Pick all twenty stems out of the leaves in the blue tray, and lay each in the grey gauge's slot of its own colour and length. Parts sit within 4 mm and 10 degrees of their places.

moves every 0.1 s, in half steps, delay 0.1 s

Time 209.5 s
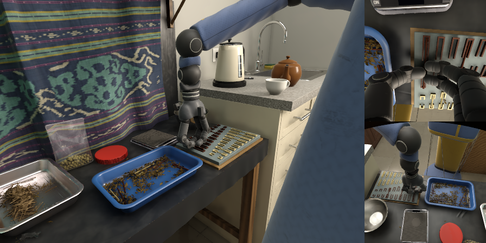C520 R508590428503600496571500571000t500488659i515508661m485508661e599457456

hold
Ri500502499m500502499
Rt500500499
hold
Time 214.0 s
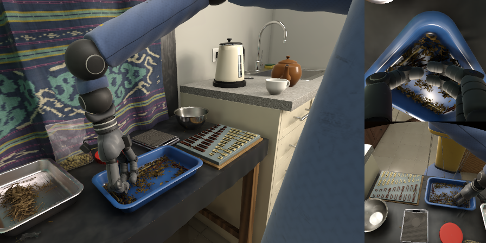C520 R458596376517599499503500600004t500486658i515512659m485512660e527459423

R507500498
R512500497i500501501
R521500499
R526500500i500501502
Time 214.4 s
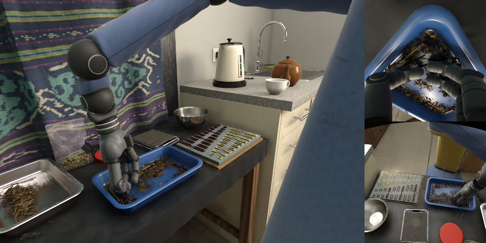C520 R459596376517599499503500600004t500486658i515512659m485512660e528459424

R524500499
R515500497
R502500494i500502502
R488500493
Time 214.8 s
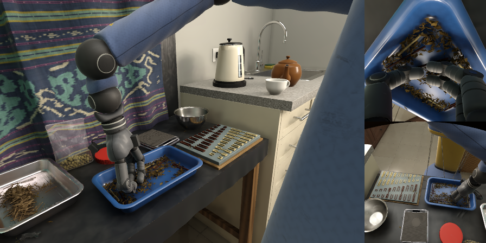C520 R463596376517599499502500600004t500486658i515511659m485512660e530459426

R485500493i500502502
R491496493i500502502
R497480495500502500500i500502502
R500464497500508503500i500501501
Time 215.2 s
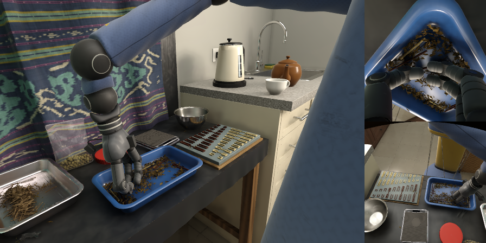C520 R461596375517599499503500600004t500486658i515513661m485512660e529459425

R502462497501538506500i500500499e531492525
R505472497503570510500
R505480497504590511500i500499499
R505486494506594512500
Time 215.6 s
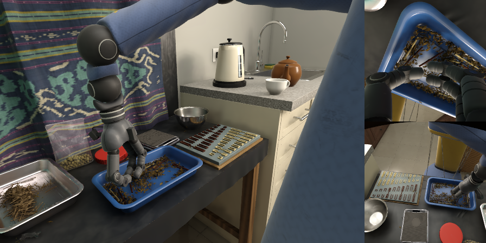C520 R461589375511599496536500593004t500486658i515513661m485512660e535458429

R505488491509594512500
R505488491510590510500
R502490491508572506500e508496503
R501494493506548502500e494466488
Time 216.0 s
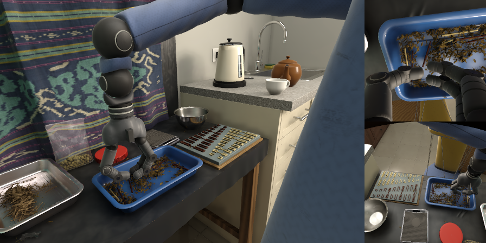C520 R462587373500600497586501551004t500486658i515513660m485512660e542464437

R499494494504526501500
hold
R500498500e502500501
Re500494497
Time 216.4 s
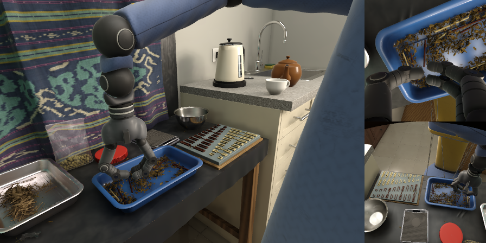C520 R462586373499600500593501536004t500486658i515513660m485512660e541459435

hold
hold
hold
hold
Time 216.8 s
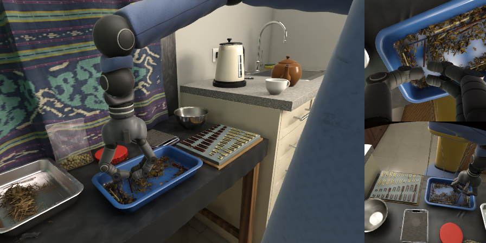C520 R462586373499600500593501536004t500486658i515513660m485512660e541458434

hold
hold
hold
hold
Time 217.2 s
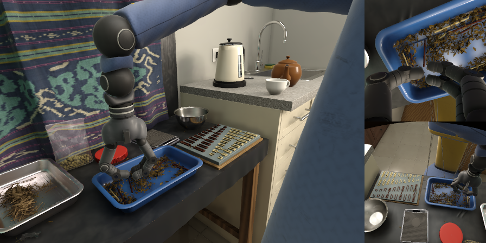C520 R462586373499600500593501536004t500486658i515513660m485512660e541458434

hold
hold
hold
hold
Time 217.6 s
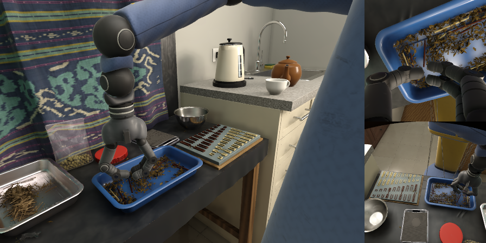C520 R462586373499600500593501536004t500486658i515513660m485512660e541458434

hold
hold
hold
hold
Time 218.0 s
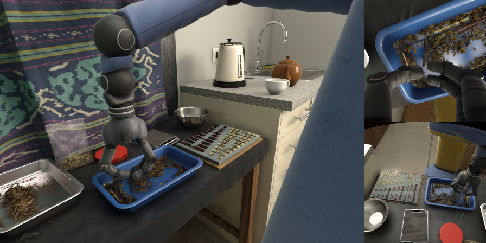C520 R462586373499600500593501536004t500486658i515513660m485512660e541458434

hold
hold
hold
hold
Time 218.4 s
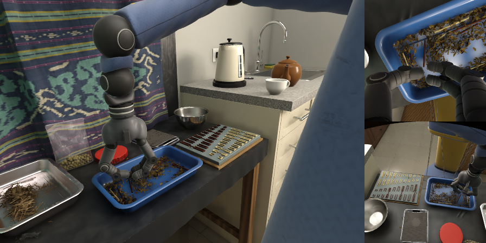C520 R462586373499600500593501536004t500486658i515513660m485512660e541458434

hold
hold
hold
hold
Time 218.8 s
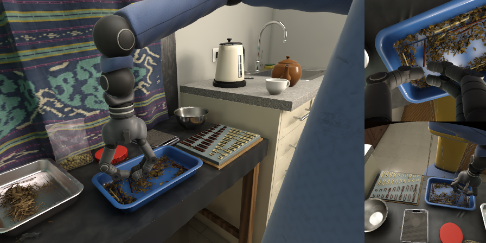C520 R462586373499600500593501536004t500486658i515513660m485512660e541458434

hold
R494508508
R488522519
R484540523
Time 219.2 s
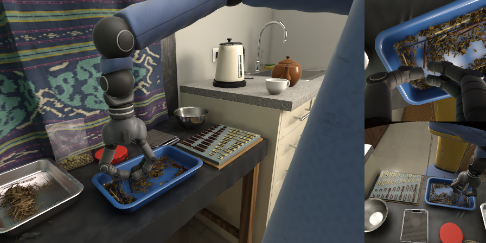C520 R461587375499600500593501536004t500486658i515513660m485512660e541459434

R486548517500498500500
R491538508
R497524500
R498510499
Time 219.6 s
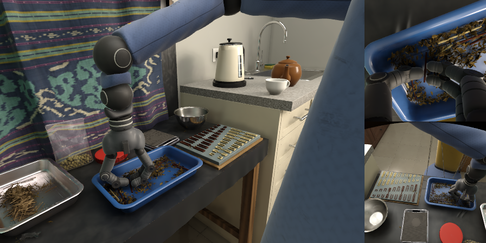C520 R459596378500600499593500537004t500486658i515513660m485512660e540465435

R500504497
hold
hold
Rt500504500i500496500m500496500
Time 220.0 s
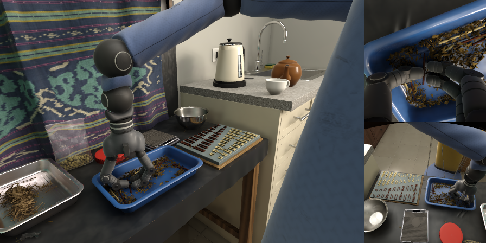C520 R459597378500600500593501537004t500486658i515512660m485512660e540466435

Rt500505500i500495500
Ri500495500m500495500
Rt500504500i500495500m500495500
Rt500500499i500499500m500499500
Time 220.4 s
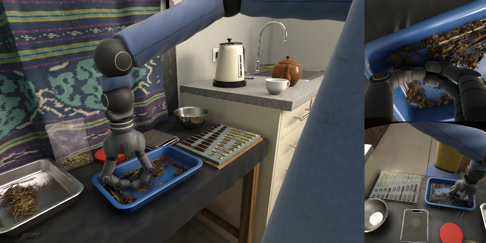C520 R459597378499600500593501537000t500489659i515509660m485509660e540466435

Rt500503498i500497498m500498498
Rt500505497i500496497m500496497
hold
Rm500496498
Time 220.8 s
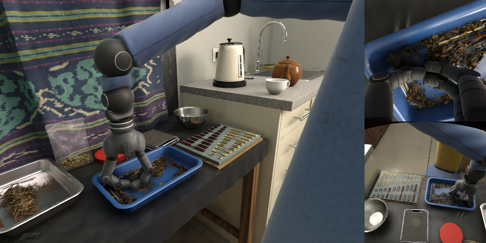C520 R459597378499600500593501537000t500489659i515508660m485508660e540466435

hold
hold
hold
R498496499
